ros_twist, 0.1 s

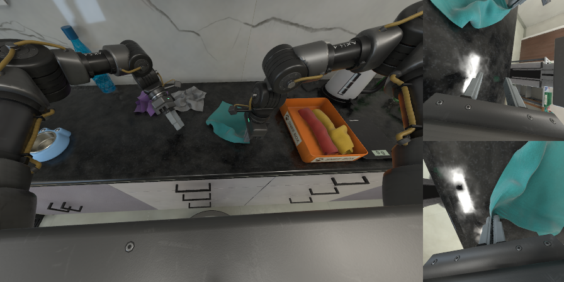R 438 -163 57, 0 8 -100, 100 -1 0, 3. L 499 106 81, -56 -50 -66, -78 5 62, 46. Base. Head -3 56. Camera 121 -4 520, 56 -3 -83, -5 -100 0

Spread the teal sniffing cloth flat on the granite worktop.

right_twist: {linear: {x: 0.000, y: 0.000, z: 0.000}, angular: {x: 0.00, y: 0.00, z: 0.00}}
right_gripper: {position: 0.006}
left_twist: {linear: {x: 0.005, y: -0.016, z: 0.015}, angular: {x: -0.01, y: -0.60, z: -0.19}}
left_gripper: {position: 0.043}
cmd_vel: {linear: {x: 0.000, y: 0.000}, angular: {z: 0.00}}
head: {pan: 0.00, tilt: 0.00}
